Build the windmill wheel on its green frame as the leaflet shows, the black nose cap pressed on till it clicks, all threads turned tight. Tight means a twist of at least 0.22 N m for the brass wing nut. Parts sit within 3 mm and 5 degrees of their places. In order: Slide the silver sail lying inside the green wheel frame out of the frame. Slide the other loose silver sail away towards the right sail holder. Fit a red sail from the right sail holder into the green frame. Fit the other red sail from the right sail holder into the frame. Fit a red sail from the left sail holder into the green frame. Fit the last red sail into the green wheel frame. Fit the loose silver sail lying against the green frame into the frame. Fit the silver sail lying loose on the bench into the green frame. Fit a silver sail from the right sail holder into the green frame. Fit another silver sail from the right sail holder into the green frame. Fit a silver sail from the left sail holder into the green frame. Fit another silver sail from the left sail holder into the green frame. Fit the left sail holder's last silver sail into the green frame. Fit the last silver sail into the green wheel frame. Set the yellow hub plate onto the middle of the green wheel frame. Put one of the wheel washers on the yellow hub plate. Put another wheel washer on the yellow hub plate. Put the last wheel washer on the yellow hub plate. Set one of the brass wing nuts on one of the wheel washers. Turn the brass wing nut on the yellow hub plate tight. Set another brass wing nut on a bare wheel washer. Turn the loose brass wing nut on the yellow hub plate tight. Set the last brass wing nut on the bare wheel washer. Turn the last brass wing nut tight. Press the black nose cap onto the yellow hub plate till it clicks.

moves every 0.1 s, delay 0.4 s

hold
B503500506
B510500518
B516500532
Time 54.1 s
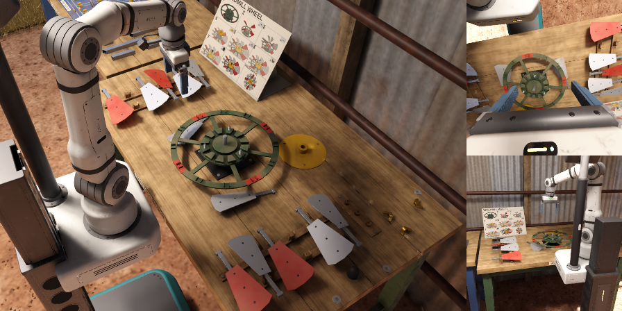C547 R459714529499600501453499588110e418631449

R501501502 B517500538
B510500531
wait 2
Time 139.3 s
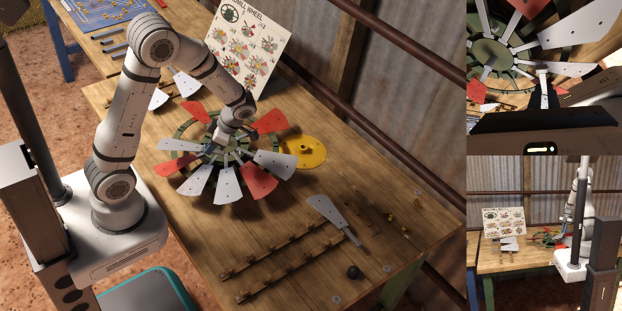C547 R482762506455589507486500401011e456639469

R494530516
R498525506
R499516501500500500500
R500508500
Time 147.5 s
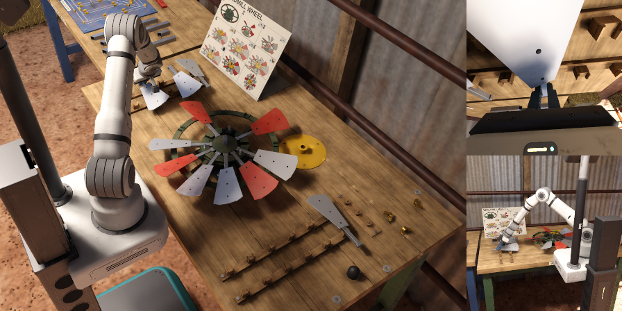C547 R411788624469581549416500446011e425674531

R528467462478527507500
R533472456475532506500
R536480452473536504500
R538483451472539501500
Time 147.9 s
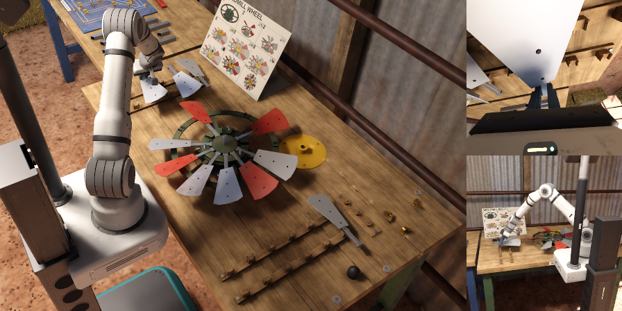C547 R415777619470585544410490458011e426667525

R538488451474541498500
R538489451476542494500
R538492452479543490500
R538493452482543487500
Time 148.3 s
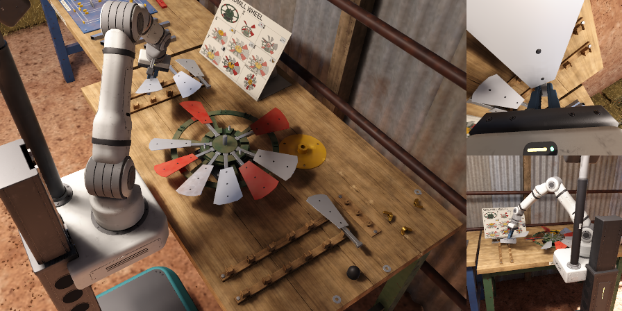C547 R428767601478594525403476506011e429656514

R538496453486543484500
R539497453489543481500
R538499454492542478500
R538501454496541476500
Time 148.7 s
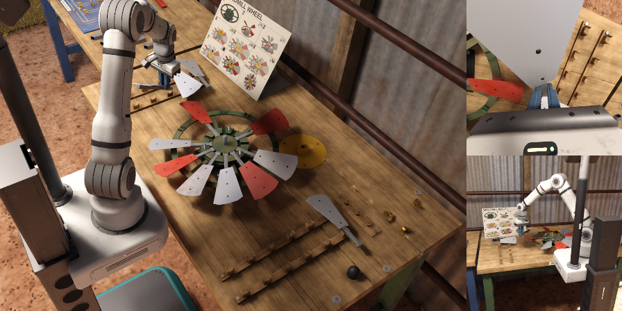C547 R443763582494600503423494564011e431650507

R538505455501540474500
R538509456505539473500
R534516460507534474500
R529522465508529476500
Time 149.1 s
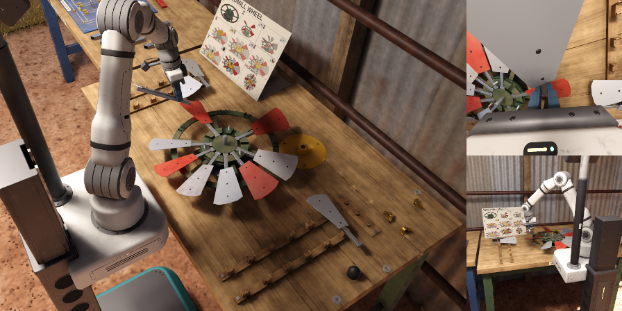C547 R458762563517597485473519595011e432647502

R522527474507521481500
R515527482506514487500
R507523490503507493500
R502516496
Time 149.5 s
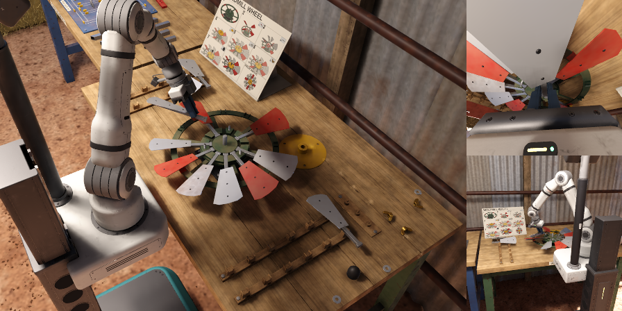C547 R472767546541588476529512595011e432645499

R500508499
hold
hold
R499500500
